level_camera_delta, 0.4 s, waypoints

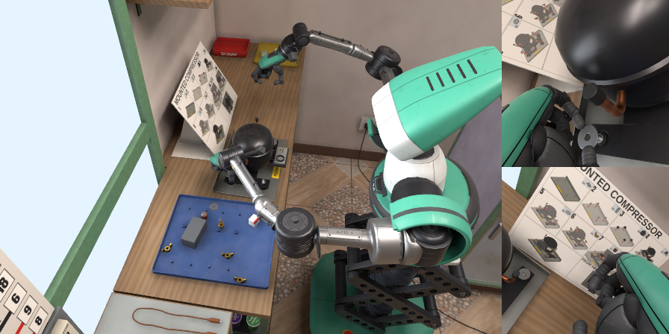R 63 811 1183, 1 100 -1, -99 1 14, 25, tips 16 19 107, 17 74 108, 6 44 74, -10 40 66, -22 39 59. L -79 993 900, 0 100 1, 36 0 -93, 13, tips 17 -27 107, 17 -65 108, 6 -44 68, -10 -41 60, -21 -40 54. Base. Camera 1848, 0 73 69, 100 0 0

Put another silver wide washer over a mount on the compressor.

R500500500t500500500m500500500r500500500l500500500 L504506502500500499497t500499499i500504499m500500500r500499499l500499499 B500500500
